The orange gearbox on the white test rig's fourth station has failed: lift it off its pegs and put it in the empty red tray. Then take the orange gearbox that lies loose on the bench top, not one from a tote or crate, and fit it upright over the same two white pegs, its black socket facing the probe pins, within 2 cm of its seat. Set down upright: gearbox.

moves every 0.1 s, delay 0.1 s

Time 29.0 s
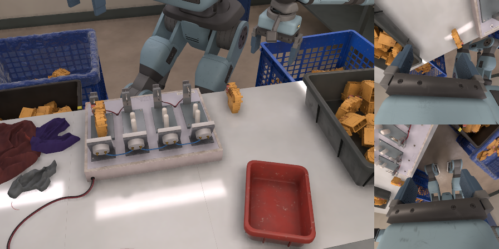C543 R429604484500600500417500555094e361571557 L558621447500600500417500556094e643595497

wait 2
Le498505499
hold
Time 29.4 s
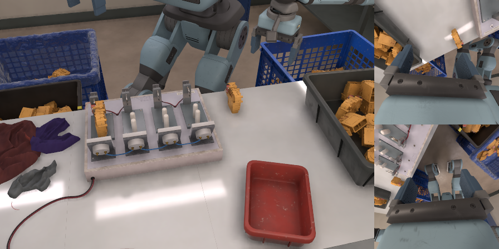C543 R429604484500600500417500555094e361571557 L558621447500600500417500556094e643595497

Le500507500
Le497509498
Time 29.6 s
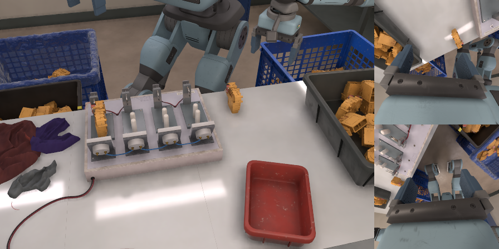C543 R429604484500600500417500555094e361571557 L559621447500600500417500556094e643596496

hold
Le497508498
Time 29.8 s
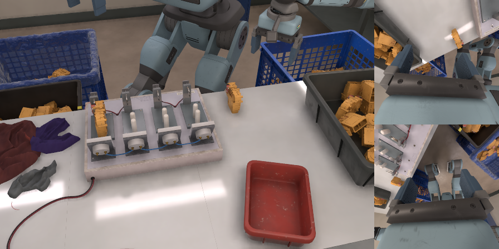C543 R429604484500600500417500555094e361571557 L559621447500600500417500556094e643599496

Le498512499
Le497511498
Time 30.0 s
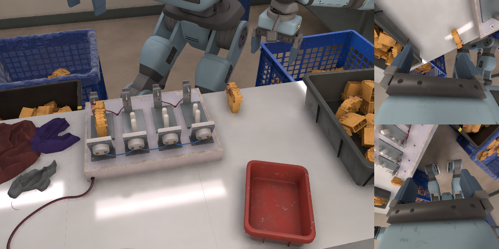C543 R429604484500600500417500555094e361571557 L559621447500600500417500556094e642600496

Le497511498
Le495513497
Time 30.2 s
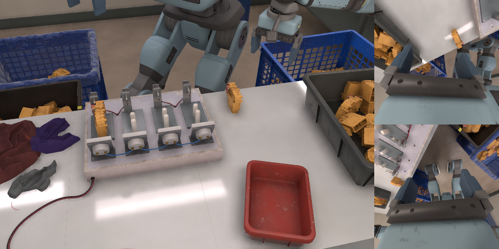C543 R429604484500600500417500555094e361571557 L559621447500600500417500556094e642603496

Le496514498
Le495516498
